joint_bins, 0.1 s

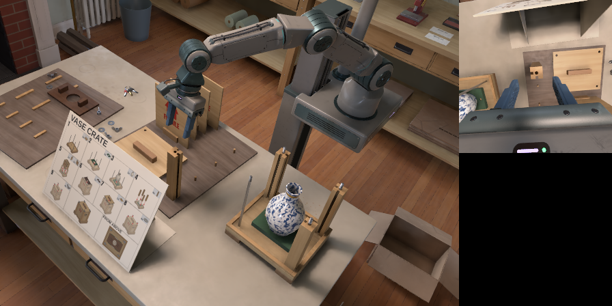R joints 108 53 -15 50 17 67 -29, -221 -660 317, -2 -20 -98, -100 3 2, 60. Torso joints 606. Base. Camera 381 -1308 1095, -39 61 -70, 76 63 13

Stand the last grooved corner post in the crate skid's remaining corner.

128 129 128 131 128 124 127 140 128 128 128 128
